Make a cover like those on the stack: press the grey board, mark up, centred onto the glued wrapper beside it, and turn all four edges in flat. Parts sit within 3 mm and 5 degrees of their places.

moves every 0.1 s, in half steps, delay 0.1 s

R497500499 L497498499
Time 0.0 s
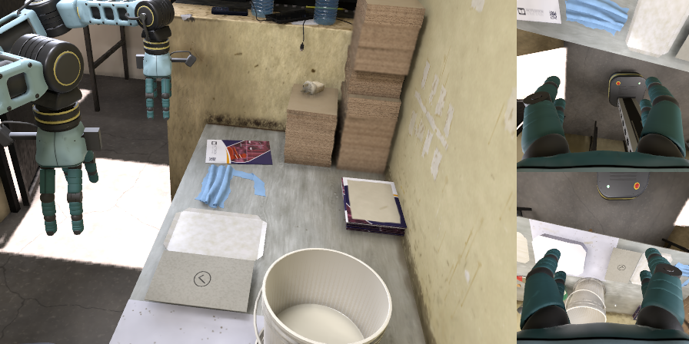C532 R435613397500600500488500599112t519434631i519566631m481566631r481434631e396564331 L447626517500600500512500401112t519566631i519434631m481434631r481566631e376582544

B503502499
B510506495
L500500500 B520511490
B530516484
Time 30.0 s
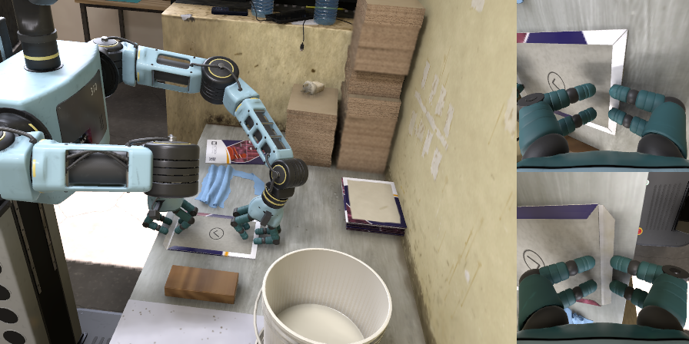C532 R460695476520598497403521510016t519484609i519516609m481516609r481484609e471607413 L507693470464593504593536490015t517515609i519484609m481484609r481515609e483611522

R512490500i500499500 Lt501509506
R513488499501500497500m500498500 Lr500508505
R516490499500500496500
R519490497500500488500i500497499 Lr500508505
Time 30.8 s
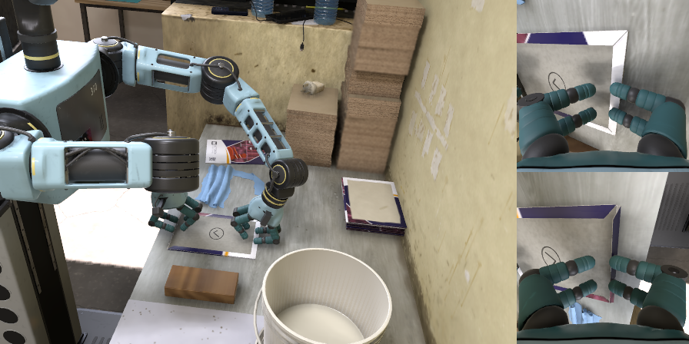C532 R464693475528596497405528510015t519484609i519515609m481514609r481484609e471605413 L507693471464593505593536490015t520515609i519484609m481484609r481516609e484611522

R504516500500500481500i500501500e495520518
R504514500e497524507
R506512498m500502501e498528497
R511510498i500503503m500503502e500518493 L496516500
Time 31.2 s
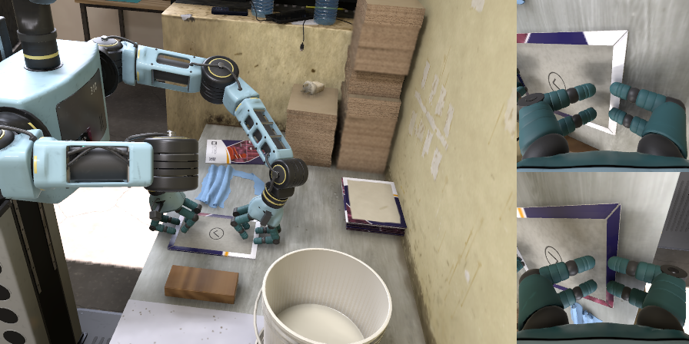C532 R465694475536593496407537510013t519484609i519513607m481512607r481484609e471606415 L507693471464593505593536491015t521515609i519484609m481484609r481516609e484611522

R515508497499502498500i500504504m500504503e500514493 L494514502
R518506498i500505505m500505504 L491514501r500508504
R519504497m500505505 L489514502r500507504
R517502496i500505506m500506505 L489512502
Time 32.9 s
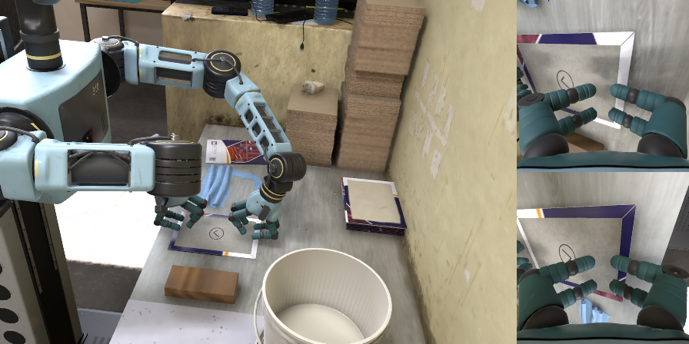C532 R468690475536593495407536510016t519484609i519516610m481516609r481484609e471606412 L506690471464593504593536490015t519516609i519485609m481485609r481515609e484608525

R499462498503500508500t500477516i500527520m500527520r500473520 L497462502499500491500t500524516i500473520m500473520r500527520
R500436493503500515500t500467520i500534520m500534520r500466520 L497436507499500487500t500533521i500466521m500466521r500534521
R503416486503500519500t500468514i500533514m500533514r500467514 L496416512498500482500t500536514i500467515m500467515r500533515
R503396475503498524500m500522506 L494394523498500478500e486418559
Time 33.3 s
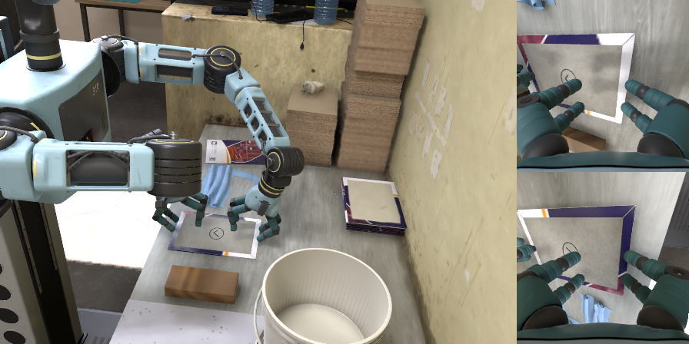C532 R468685475533594496406533510066t519459625i519541626m481540626r481460626e472604410 L506686471468595504594532490065t519541626i519460626m481460626r481540626e484604528

R503382460503498527500t500489501i500515501m500515501r500485501 L492380539497500473500i500485500m500485500r500515500e475410576
R504376443503498531500t500494500 L489376557498500471500i500492499m500492499r500508499e463412590
R505380426502500532500 L487380572498500471500
R506396417502500529500 L485396581499500472500i500498500r500502500
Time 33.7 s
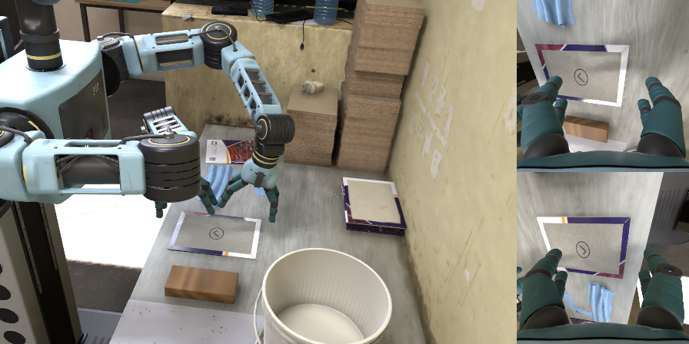C532 R468669470520598498403520510112t519435631i519565631m481565631r481435631e472597398 L506669476481598502598519490112t519566631i519436631m481436631r481564631e481591539

R505416416503500527500 L486416582498500475500
R505438423501500523500 L489438576499500479500
R504456436500500519500 L491456563499500484500
R502472456 L495472544
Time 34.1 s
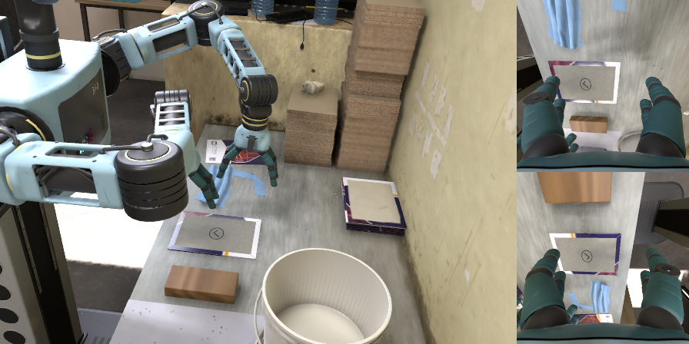C532 R469655458506600500401506510112t519434631i519566631m481566631r481434631e468593382 L504655488496600500599504490112t519566631i519434631m481434631r481566631e472584554

R501486476500500507500
R500494488 L497494509
hold
hold
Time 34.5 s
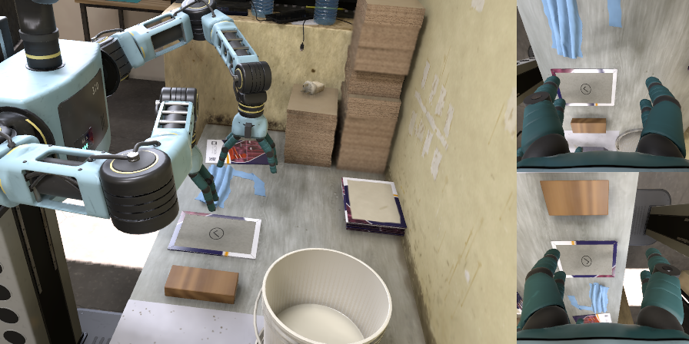C532 R469651453500600501401500510112t519434631i519566631m481566631r481434631e466592376 L504651494500600500599500489112t519566631i519434631m481434631r481566631e468583560

hold
hold
hold
hold
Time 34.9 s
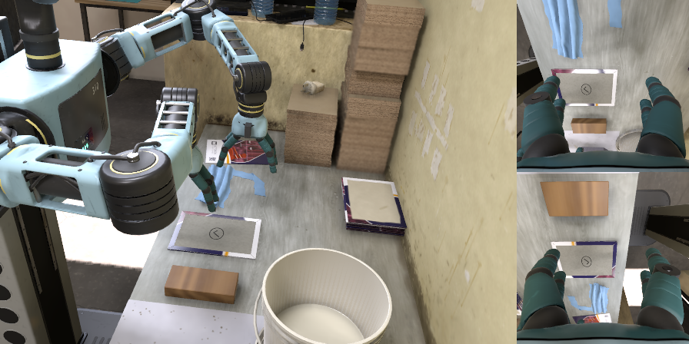C532 R470651452500600500401500510112t519434631i519566631m481566631r481434631e466592376 L504651494500600500599500489112t519566631i519434631m481434631r481566631e468583560

hold
hold
hold
hold
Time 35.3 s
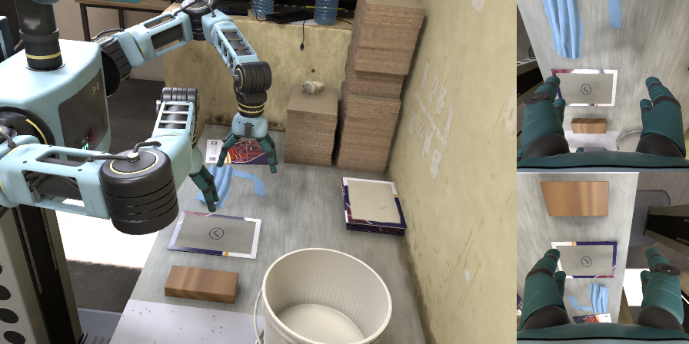C532 R470651452500600500401500510112t519434631i519566631m481566631r481434631e466592376 L504651494500600500599500489112t519566631i519434631m481434631r481566631e468583560

done
